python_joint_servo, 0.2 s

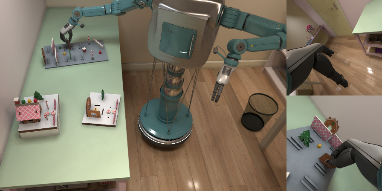R joints -30 43 60 59 68 -48 -29, 130 -782 69, 0 0 -100, 73 -69 0, 1, tips 15 39 125, 22 54 126, 4 55 125. L joints 118 78 -113 137 60 -68 65, 412 294 313, 0 0 -100, -100 0 0, 96, tips 15 12 123, 21 -106 124, 4 -106 125. Torso joints 377. Base. Camera 1337 255 1162, -64 -23 -73, -39 92 6
right.servo_j([-0.517, 0.755, 1.039, 1.022, 1.183, -0.838, -0.498])
right.gripper.move(0.001)
right.move_thumb(0.015, 0.039, 0.125)
right.move_index(0.022, 0.054, 0.126)
right.move_middle(0.004, 0.055, 0.125)
left.servo_j([2.067, 1.354, -1.979, 2.385, 1.052, -1.191, 1.142])
left.gripper.move(0.096)
left.move_thumb(0.015, 0.012, 0.123)
left.move_index(0.021, -0.106, 0.124)
left.move_middle(0.004, -0.106, 0.125)
torso.move(0.377)
base.move(0.000, 0.000, 0.000)

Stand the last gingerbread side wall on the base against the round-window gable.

right.servo_j([-0.537, 0.754, 1.054, 1.052, 1.178, -0.854, -0.473])
right.gripper.move(0.000)
right.move_thumb(0.016, 0.052, 0.120)
right.move_index(0.021, 0.046, 0.123)
right.move_middle(0.005, 0.052, 0.124)
left.servo_j([2.067, 1.355, -1.979, 2.385, 1.052, -1.191, 1.141])
